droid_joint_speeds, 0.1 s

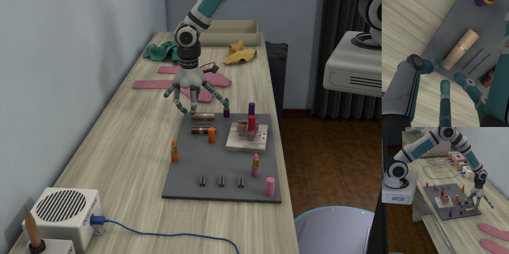R joints -19 46 97 0 37 -74, 586 187 834, 0 0 -100, -6 100 0, 30, tips 0 -23 147, 113 -36 129, 14 19 147, -14 18 146, -112 -37 129. Torso joints 704. Camera 0 1263 1435, 42 -77 -48, -89 -46 -3

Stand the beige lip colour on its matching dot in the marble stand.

[0.00, 0.12, -0.03, 0.00, -0.09, 0.00, 0.81, 0.000, 0.000, 0.000, 0.000, 0.000, 0.000, 0.000, 0.000, 0.000, 0.000, 0.000, 0.000, 0.000, 0.000, 0.000, 0.000]
